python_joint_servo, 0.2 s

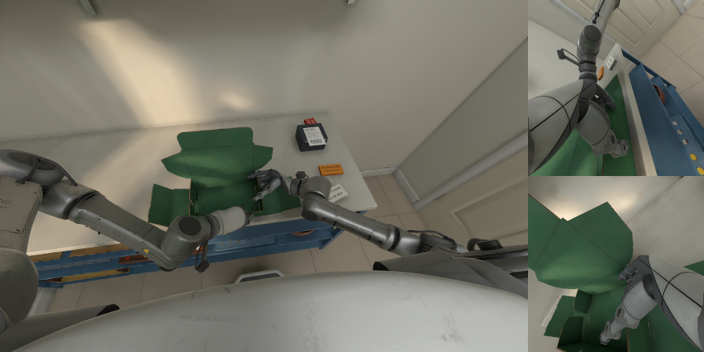R joints 8 39 -49 119 37 -22 90, 474 -17 890, -13 97 -21, 95 6 -29, 72, tips 9 -10 133, 16 109 135, 7 47 80, -11 44 72. L joints 61 46 -123 136 -24 -59 65, 356 48 864, 38 1 -92, -23 97 -8, 46, tips 12 -8 133, 17 -93 135, 6 -47 80, -11 -44 71. Torso joints 791. Base. Head -8 56. Camera 120 -10 1478, 55 -8 -83, -14 -99 0
right.servo_j([0.142, 0.684, -0.859, 2.071, 0.646, -0.379, 1.573])
right.gripper.move(0.072)
right.move_thumb(0.009, -0.010, 0.133)
right.move_index(0.016, 0.109, 0.135)
right.move_middle(0.007, 0.047, 0.080)
right.move_ring(-0.011, 0.044, 0.072)
left.servo_j([1.066, 0.811, -2.145, 2.370, -0.415, -1.031, 1.130])
left.gripper.move(0.046)
left.move_thumb(0.012, -0.008, 0.133)
left.move_index(0.017, -0.093, 0.135)
left.move_middle(0.006, -0.047, 0.080)
left.move_ring(-0.011, -0.044, 0.071)
torso.move(0.791)
base.move(0.000, 0.000, 0.000)
head.move(-0.140, 0.979)

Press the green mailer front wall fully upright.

right.servo_j([0.153, 0.690, -0.868, 2.054, 0.682, -0.385, 1.590])
right.gripper.move(0.078)
right.move_index(0.005, 0.120, 0.128)
right.move_middle(0.006, 0.047, 0.080)
right.move_ring(-0.010, 0.044, 0.072)
left.servo_j([1.088, 0.822, -2.139, 2.359, -0.400, -1.001, 1.140])
left.move_index(0.016, -0.093, 0.135)
head.move(-0.140, 0.976)
